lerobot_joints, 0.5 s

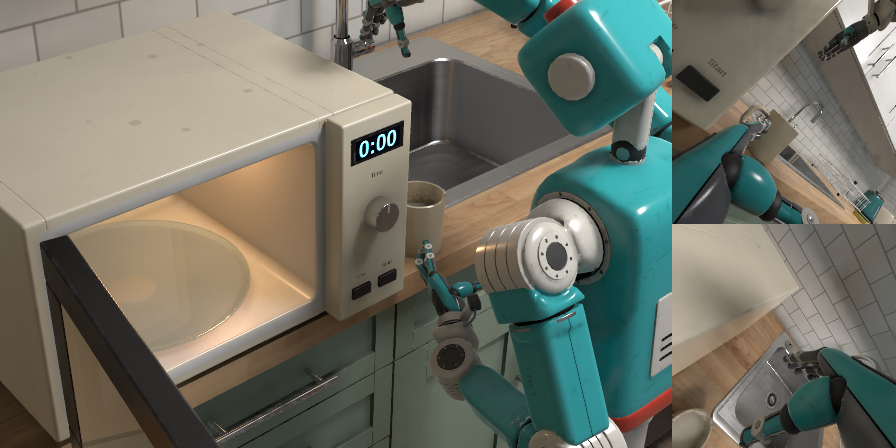R joints 126 0 -73 48 74 -98 46, 415 10 299, 0 0 -100, 100 0 0, 63, tips 10 -8 81, 14 69 82, 3 70 83, -8 70 80, -19 69 68. L joints -30 2 -7 126 117 -37 -19, 239 18 56, 18 -94 29, -97 -23 -13, 63, tips 10 24 69, 14 -89 70, 3 -88 71, -8 -88 68, -20 -83 55. Torso joints 365. Camera -562 932 847, 65 -56 -52, -65 -76 1
{"right_j1.pos": 125.9, "right_j2.pos": 0.0, "right_j3.pos": -73.3, "right_j4.pos": 47.6, "right_j5.pos": 74.4, "right_j6.pos": -98.4, "right_j7.pos": 45.5, "right_grip.pos": 100, "right_thumb_x.pos": 9.8, "right_thumb_y.pos": -7.6, "right_thumb_z.pos": 81.3, "right_index_x.pos": 13.9, "right_index_y.pos": 69.4, "right_index_z.pos": 82.1, "right_middle_x.pos": 2.6, "right_middle_y.pos": 69.8, "right_middle_z.pos": 82.7, "right_ring_x.pos": -8.3, "right_ring_y.pos": 70.1, "right_ring_z.pos": 80.3, "right_little_x.pos": -18.6, "right_little_y.pos": 68.6, "right_little_z.pos": 67.6, "left_j1.pos": -29.6, "left_j2.pos": 2.2, "left_j3.pos": -7.0, "left_j4.pos": 125.7, "left_j5.pos": 117.3, "left_j6.pos": -36.9, "left_j7.pos": -19.2, "left_grip.pos": 100, "left_thumb_x.pos": 9.9, "left_thumb_y.pos": 24.3, "left_thumb_z.pos": 69.5, "left_index_x.pos": 13.6, "left_index_y.pos": -88.8, "left_index_z.pos": 70.4, "left_middle_x.pos": 2.6, "left_middle_y.pos": -88.1, "left_middle_z.pos": 70.9, "left_ring_x.pos": -8.4, "left_ring_y.pos": -88.1, "left_ring_z.pos": 68.2, "left_little_x.pos": -20.3, "left_little_y.pos": -82.5, "left_little_z.pos": 55.0, "t1.pos": 365.3}

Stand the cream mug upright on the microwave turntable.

{"right_j1.pos": 125.9, "right_j2.pos": 0.0, "right_j3.pos": -73.3, "right_j4.pos": 47.7, "right_j5.pos": 74.4, "right_j6.pos": -98.4, "right_j7.pos": 45.6, "right_grip.pos": 100, "right_thumb_x.pos": 9.8, "right_thumb_y.pos": -7.6, "right_thumb_z.pos": 81.3, "right_index_x.pos": 13.9, "right_index_y.pos": 69.4, "right_index_z.pos": 82.1, "right_middle_x.pos": 2.6, "right_middle_y.pos": 69.8, "right_middle_z.pos": 82.7, "right_ring_x.pos": -8.3, "right_ring_y.pos": 70.0, "right_ring_z.pos": 80.3, "right_little_x.pos": -18.6, "right_little_y.pos": 68.6, "right_little_z.pos": 67.6, "left_j1.pos": -12.7, "left_j2.pos": 24.8, "left_j3.pos": -34.0, "left_j4.pos": 131.2, "left_j5.pos": 109.9, "left_j6.pos": 12.7, "left_j7.pos": -3.8, "left_grip.pos": 100, "left_thumb_x.pos": 9.9, "left_thumb_y.pos": 24.3, "left_thumb_z.pos": 69.4, "left_index_x.pos": 13.8, "left_index_y.pos": -88.6, "left_index_z.pos": 69.3, "left_middle_x.pos": 2.6, "left_middle_y.pos": -88.2, "left_middle_z.pos": 70.8, "left_ring_x.pos": -8.3, "left_ring_y.pos": -87.8, "left_ring_z.pos": 68.4, "left_little_x.pos": -20.6, "left_little_y.pos": -83.4, "left_little_z.pos": 54.8, "t1.pos": 365.6}
